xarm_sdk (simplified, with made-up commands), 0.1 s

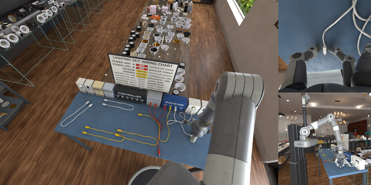R 482 161 23, -2 -5 -100, 95 32 -3, 22, tips 0 -24 175, 30 125 157, 0 21 177, -30 125 157. Base. Head 48 54. Camera -12 211 969, 39 44 -81, 75 -67 0
arm.set_servo_cartesian([481.6, 161.3, 23.3, -178.3, 2.3, 108.8])
arm.set_gripper_position(121)
arm.move_thumb(0.0, -24.3, 175.5)
arm.move_index(30.3, 125.2, 156.5)
arm.move_middle(0.0, 20.8, 177.3)
arm.move_ring(-30.3, 124.9, 156.7)
base.move(0.0, 0.0, 0.0)
head.move(48.3, 54.1)

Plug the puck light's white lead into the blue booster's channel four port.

arm.set_servo_cartesian([480.8, 160.7, 21.9, -178.1, 2.3, 108.8])
arm.set_gripper_position(95)
arm.move_thumb(0.0, -20.8, 176.0)
arm.move_index(30.3, 125.6, 156.0)
arm.move_middle(0.0, 18.2, 178.4)
arm.move_ring(-30.3, 125.4, 156.7)
